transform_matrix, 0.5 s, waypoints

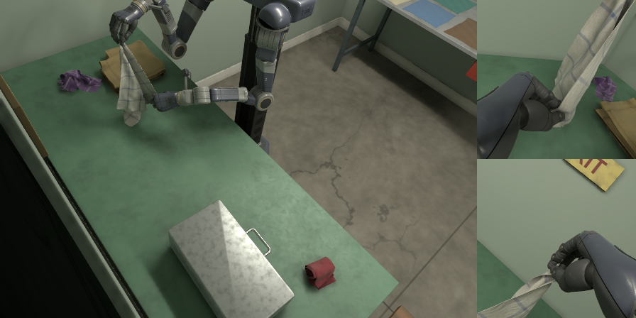R 548 -115 1204, 54 20 -82, 77 28 58, 0, tips 16 50 120, 23 55 124, 3 56 124, -13 52 122, -28 54 110. L 488 -25 960, 1 -83 -56, -99 6 -10, 0, tips 14 -42 125, 21 -50 126, 4 -49 125, -13 -47 122, -28 -49 109. Base. Camera 991 990 2041, -44 -40 -80, -77 64 10
right matrix: -0.342 0.767 0.543 0.548 0.940 0.278 0.198 -0.115 0.001 0.578 -0.816 1.204; gripper: 0.000; thumb: 0.016 0.050 0.120; index: 0.023 0.055 0.124; middle: 0.003 0.056 0.124; ring: -0.013 0.052 0.122; little: -0.028 0.054 0.110
left matrix: -0.117 -0.993 0.008 0.488 -0.559 0.059 -0.827 -0.025 0.821 -0.102 -0.562 0.960; gripper: 0.000; thumb: 0.014 -0.042 0.125; index: 0.021 -0.050 0.126; middle: 0.004 -0.049 0.125; ring: -0.013 -0.047 0.122; little: -0.028 -0.049 0.109
base: 0.000 0.000 0.000

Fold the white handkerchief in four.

right matrix: -0.342 0.778 0.527 0.546 0.940 0.284 0.190 -0.116 -0.002 0.561 -0.828 1.203; thumb: 0.019 0.065 0.112; index: 0.020 0.042 0.119; middle: 0.004 0.049 0.121
left matrix: -0.156 -0.987 0.038 0.491 -0.626 0.069 -0.777 -0.001 0.764 -0.145 -0.628 0.971; thumb: 0.019 -0.073 0.110; index: 0.019 -0.033 0.118; middle: 0.005 -0.040 0.121; ring: -0.013 -0.048 0.122
